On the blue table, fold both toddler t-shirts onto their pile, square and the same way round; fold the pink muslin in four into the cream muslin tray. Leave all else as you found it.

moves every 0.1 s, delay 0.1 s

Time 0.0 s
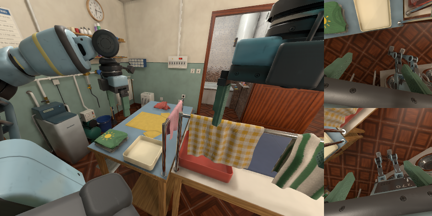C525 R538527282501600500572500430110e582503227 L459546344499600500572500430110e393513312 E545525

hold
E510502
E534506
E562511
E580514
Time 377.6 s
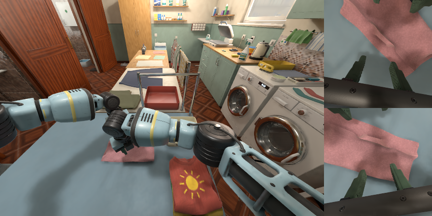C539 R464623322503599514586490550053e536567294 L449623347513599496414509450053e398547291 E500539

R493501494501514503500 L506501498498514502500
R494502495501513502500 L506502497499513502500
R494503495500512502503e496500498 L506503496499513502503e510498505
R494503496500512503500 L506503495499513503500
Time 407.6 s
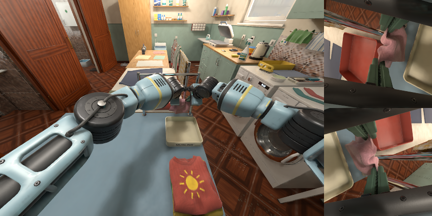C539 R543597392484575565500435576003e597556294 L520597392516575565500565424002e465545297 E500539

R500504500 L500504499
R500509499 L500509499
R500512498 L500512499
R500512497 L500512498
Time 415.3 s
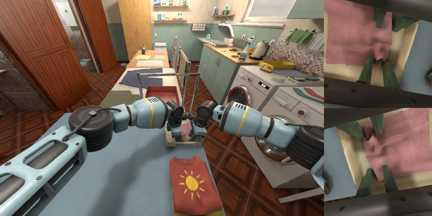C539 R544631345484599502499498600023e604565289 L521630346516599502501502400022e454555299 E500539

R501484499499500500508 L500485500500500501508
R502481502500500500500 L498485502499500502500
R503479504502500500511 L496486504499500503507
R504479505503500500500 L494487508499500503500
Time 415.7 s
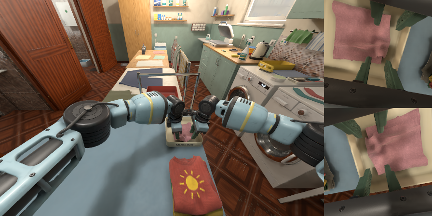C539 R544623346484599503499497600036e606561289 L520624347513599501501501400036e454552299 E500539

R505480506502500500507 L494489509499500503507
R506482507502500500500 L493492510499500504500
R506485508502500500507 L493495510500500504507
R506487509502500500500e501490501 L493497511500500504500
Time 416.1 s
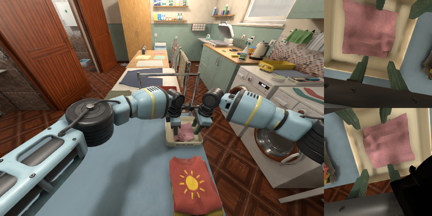C539 R546616348484599506499494600049e607559289 L518620350509600500501500400049e457551299 E500539

R505489509502500500500 L494498511500500504500
R503494505 L496499506
R501498502501500500500
hold
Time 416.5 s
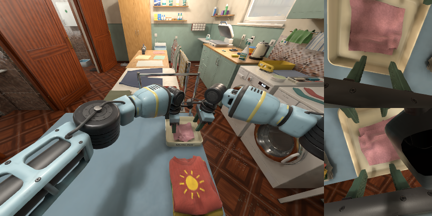C539 R548612351484598508499491600050e608556289 L515619353505600500501500400050e461551298 E500539

R500500500
R500500500
R500499500 L500499500
Re501503501 L500498500e497498503
R500499500e502506502 Le495499505
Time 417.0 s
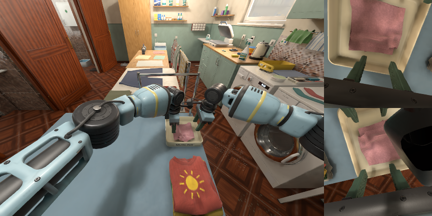C539 R548611351484598509499491600050e608556289 L515619353505600500501500400050e461551298 E500539

Re503509503 Le493503506
Re503509503 Le493504506
Re502511503 Le493506506
Re502512503 Le493507505
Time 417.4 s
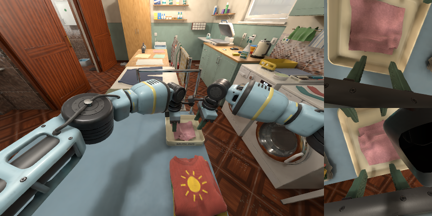C539 R548604347484598509499491600050e609552287 L515611350505600500501500400050e458545297 E500539

Re502512503 Le494507505
Re502513504 L500499501e495508505
Re501513504 Le495509504
Re501512503 L500500500e496509503
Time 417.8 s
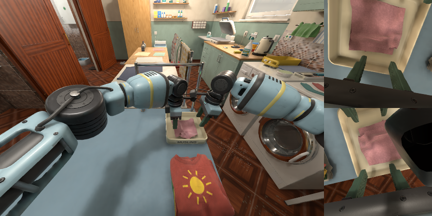C539 R548594344484598509499491600050e610548285 L515601347505600500501500400050e455539296 E500539

R500500500e500511503 L500500500e497508503
Re500510503 Le498507502
Re500508502 L500501500e498506502
Re500506502 Le499505501
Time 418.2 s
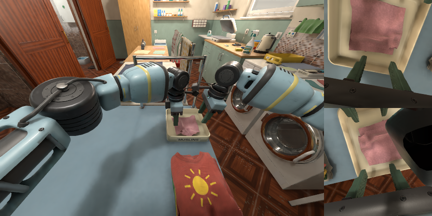C539 R548586342484598509499491600050e610545284 L515594345505600500501500400050e454534295 E500539

R500501500 L500501500
hold
hold
hold
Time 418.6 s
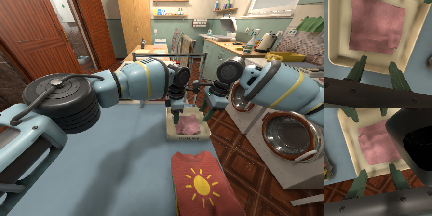C539 R548584342484598509499491600050e610544283 L515592344505600500501500400050e454533295 E500539

hold
hold
L498507501500495501500
L497514502499489502503
L496516502498486502500
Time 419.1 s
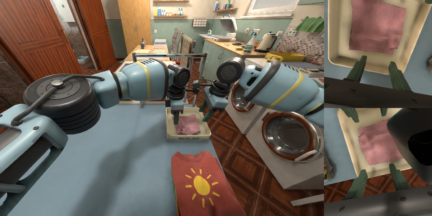C539 R548585342484598509499491600050e610544284 L515593344505600500503500400050e454534295 E500539

L497515501498486502503
L498513500499486502500
L499512500499487502500
L499511501499492501500
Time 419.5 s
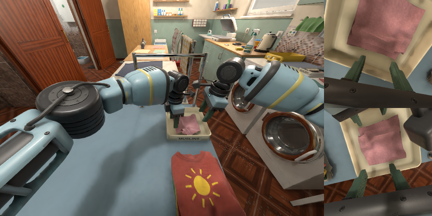C539 R548585342484598509499491600050e610544283 L514600345501600498527498404055e457538295 E500539

L500511500500497501500
L500509500
L500508500
L500508500
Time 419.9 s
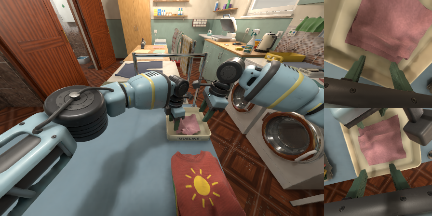C539 R548585342484598509499491600050e610544283 L514604345500600498531498405055e457540295 E500539

L500507500
L500504500
hold
hold
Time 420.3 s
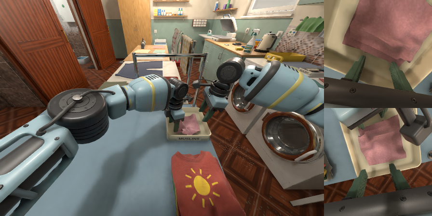C539 R548585342484598509499491600050e610544284 L514606345500600498531498405055e457542295 E500539

L500501500
L500503500
L500503500500501500500
L501502500
L501501500500503500500
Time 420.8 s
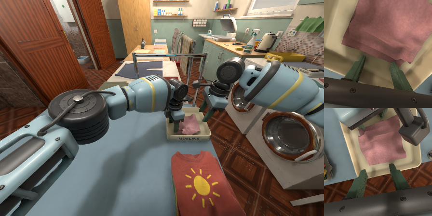C539 R548585342484598509499491600050e610544283 L514607345500600498530498405055e458542295 E500539

L502501500500506500500
L502500501500508500500
L502500501500507500500
L501501500500504500500
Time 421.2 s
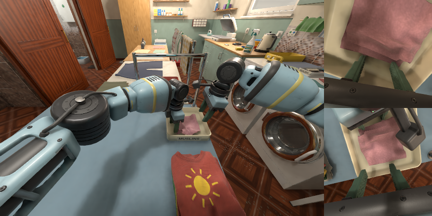C539 R548585342484598509499491600050e610544283 L514607345500600498522498402055e459543294 E500539

L500503500
L500504500
L500504500
L500505500
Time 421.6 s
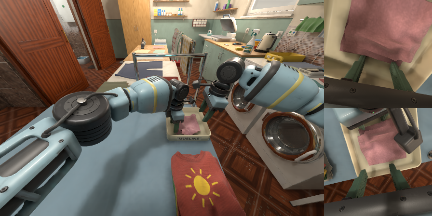C539 R548585342484598509499491600050e610544284 L515608346500600498520498402055e459543295 E500539

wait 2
R501500501 L500504500
L500503500499500500505
hold
L500503501500500500509
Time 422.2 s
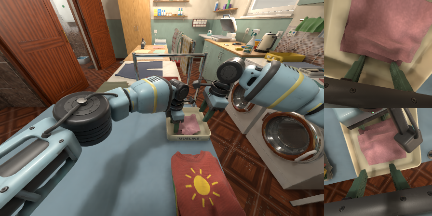C539 R548585342484598509499491600050e610544284 L515608345500600498520498402060e459543295 E500539

L499503502
L499503503500500500506
L498503504
L498503504500500500505
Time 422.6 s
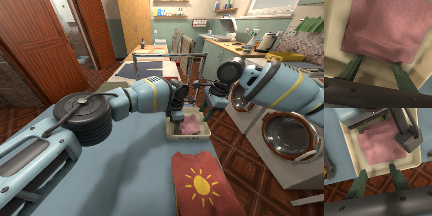C539 R548585342484598509499491600050e610544284 L515608346501600499519498402070e459543294 E500539

L498503505
L498503506
hold
hold
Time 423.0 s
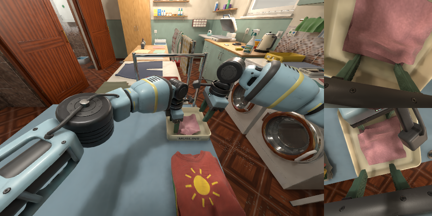C539 R548585342484598509499491600050e610544284 L514608348501600499519499402074e460544294 E500539

hold
L499503503500499501506
L499503504500499501511
L499503503
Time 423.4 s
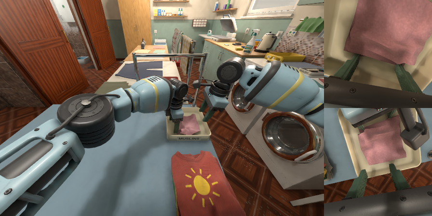C539 R548585342484598509499491600050e610544284 L514608348500600499520499402085e462544294 E500539

L499503503500500500505
L499503504
L499503504500500500505
L499503505
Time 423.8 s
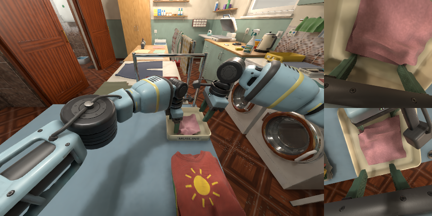C539 R548585342484598509499491600050e610544284 L514608349501600498519498402095e463545293 E500539

L499503504501500501505
L499503504
L499503503
L499503503501500500497
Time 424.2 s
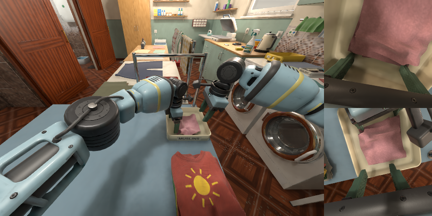C539 R548585342484598509499491600050e610544284 L514608350500600498519498402101e464545293 E500539

hold
hold
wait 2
L499500501501499500497
L499498500501499500490
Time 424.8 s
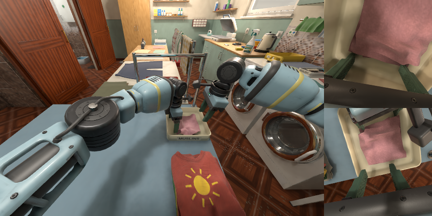C539 R548585342484598509499491600050e610544284 L514608350501600498519498402095e464545293 E500539

L499498498501498500500
L500498496500498500493e496494502
L500499495500498500500e496492502
L500499494500498500492e494495502
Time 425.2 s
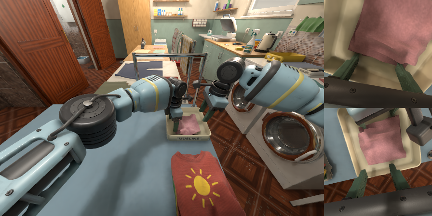C539 R548585342484598509499491600050e610544283 L513607349501600499521499402081e462544294 E500539

L500500495500497500500e494499502
L500500497e498498502
L501502498499501500500e501501500
L502500500500504500500
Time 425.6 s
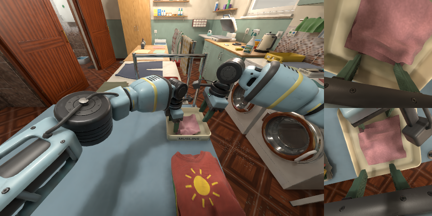C539 R548585342484598509499491600050e610544283 L514607347501600499525499403073e460542294 E500539

L502501500500506500500
L502501500500506500500
L502502500
L501503500
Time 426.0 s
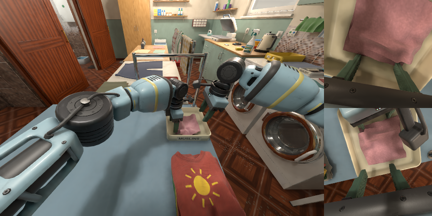C539 R548585342484598509499491600050e610544283 L514608348500600498517498401073e461543294 E500539

L500503500
L500504500499500500504
hold
L500504500500500500506
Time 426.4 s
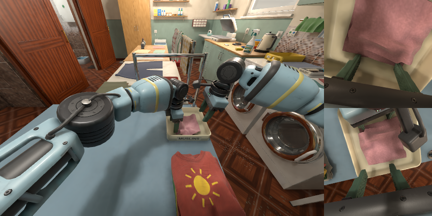C539 R548585342484598509499491600050e610544284 L515608348500600499517499401076e461543294 E500539

L500504501
L499504503499500500505
L499504503
L499504504500500500506
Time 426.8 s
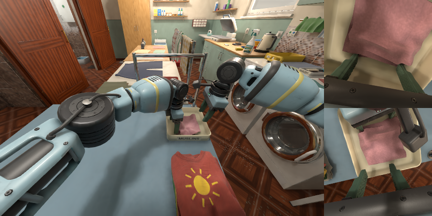C539 R548585342484598509499491600050e610544284 L515608348501600498517498401086e462544294 E500539

L499504505
L498504505500500500506
L498504506
L498504505
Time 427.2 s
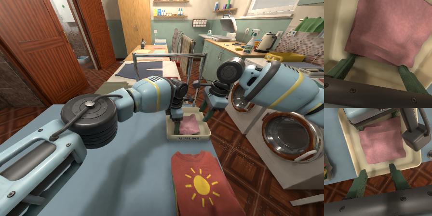C539 R548585342484598509499491600050e610544284 L514608349501600499516499401097e463544293 E500539

L498504504
hold
hold
hold
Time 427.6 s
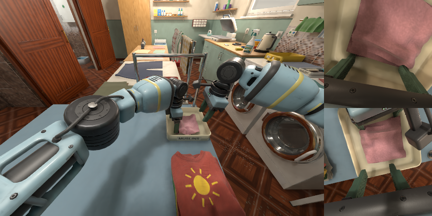C539 R548585342484598509499491600050e610544284 L514608350501600499516499401097e464545293 E500539

L498501502500500501500
L497499502
L497494501
L498488500
L498482499501500500500
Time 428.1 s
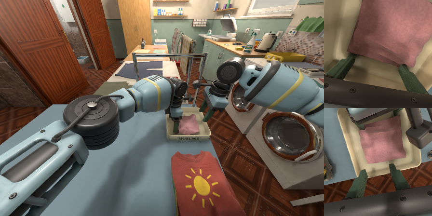C539 R548585342484598509499491600050e610544283 L513606350500600499516499401097e463543293 E500539

L498478499501501499500
L497474499501502499500
L496473499501502499500
L495474498502503498500e483480502
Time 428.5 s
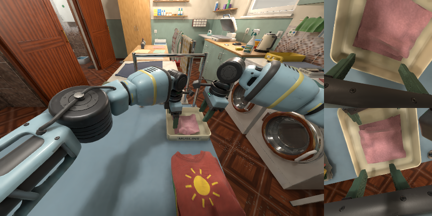C539 R548585342484598509499491600050e610544283 L513596350501600500514500401097e458537294 E500539

L492476496502504497500e475479503
L487478494503505496500
L483479493503505496500
L481479493503504496500
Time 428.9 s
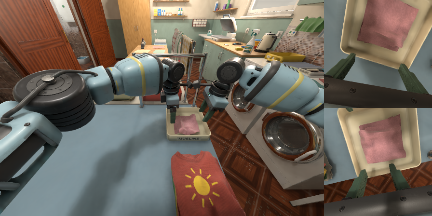C539 R548585342484598509499491600050e610544283 L509587348505600504509503400097e449531295 E500539

L481481492503504497500
L487489494502503498500
hold
L500500500
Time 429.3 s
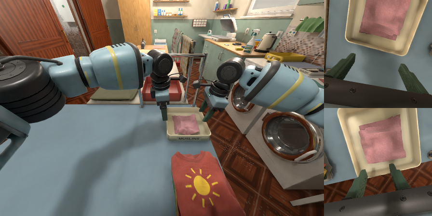C539 R548585342484598509499491600050e610544284 L502580345510599508504508400097e436525295 E500539

hold
R500499499500500499505 L499499499
R504494497500500500500 L494496496
R510488494500500500509 L488492492500500499500
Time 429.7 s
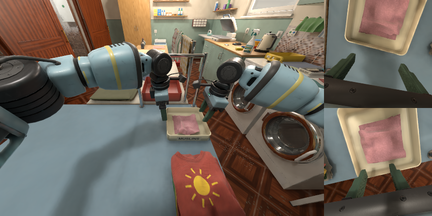C539 R548584341484598509499491600055e611544283 L501580345510599508504507400097e434525295 E500539

R517481490500500501500 L481487486501500498500e470489494
R521476487501500501508 L476484481501500497500e463486491
R524475485501500501500 L473483479501500497500e461487489
R525476484500500501509 L474483479501501498500e463491488
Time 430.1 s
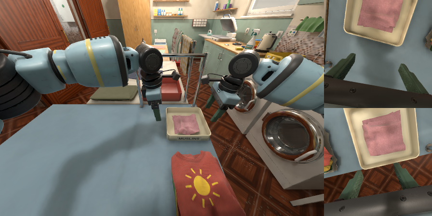C539 R556576337483598510500490600071e618540277 L493574338513599509504509400097e419520291 E500539

R525480483500500501500 L474485479501501498500e465493487
R526483482500500501503 L475487479501500498500e465494485
R526484481500500501500 L475487478501500498500e467494484
R526486481501500501503 L475488478500500498500e469494483
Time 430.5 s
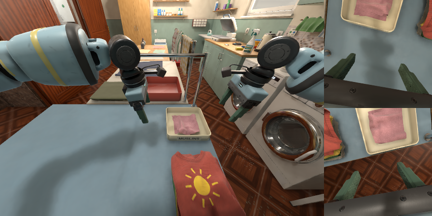C539 R567567329481598510500489599083e627538269 L482568329517598512504511401097e404517285 E500539

R526488480 L475489478500500498500
R527488479500501501504 L476490478
R527489478500501502500 L476490477501501499500
R528490478501501502503 L476490477501501498500
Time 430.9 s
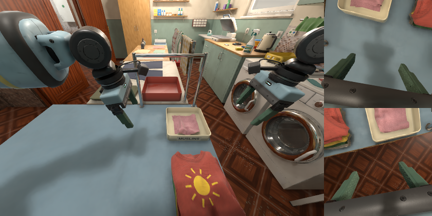C539 R577563322480597511500488599090e633538261 L473563321519597512504512401097e395516279 E500539

R528491477 L476491476
R528492476500500501503 L476492476500500499500
R529493475500501501500 L477493477501500499500
R528495475501501501500 L478494477501500498500e477502475
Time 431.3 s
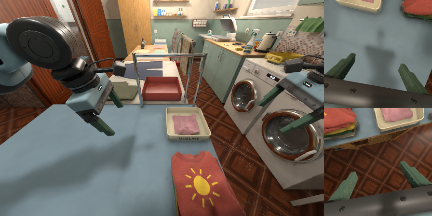C539 R591558310478597513502487599096e642539244 L461559309522597514504513401097e380518267 E500539

R523497479 L482495480
R516499484500500501500 L487497486
R509500492 L493499494
hold
